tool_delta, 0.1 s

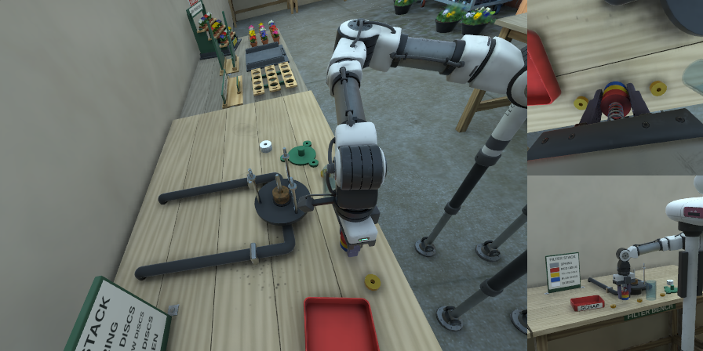R 95 491 258, 0 100 0, -8 0 100, 41. Base. Camera 534, -13 70 70, 98 19 0

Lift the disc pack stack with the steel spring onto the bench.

R500501520500500500490 B500500500
